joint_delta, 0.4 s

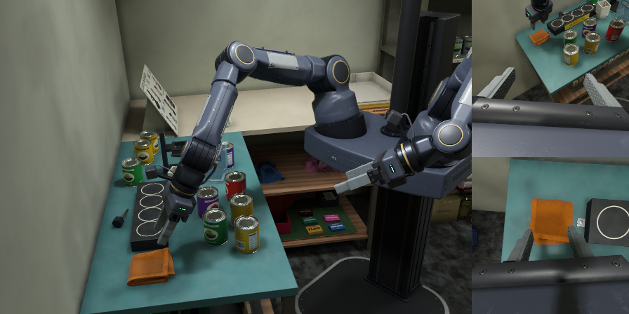R joints 6 71 20 59 101 -47 73, 723 -198 112, 45 -22 -87, -44 -90 0, 55. L joints 18 21 0 121 69 43 26, 457 152 283, 44 -74 -51, -90 -37 -24, 110. Torso joints 561. Base. Camera 1189 619 766, -60 -67 -44, -73 68 -4

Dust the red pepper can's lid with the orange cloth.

R515599504372505521439500 B500500500
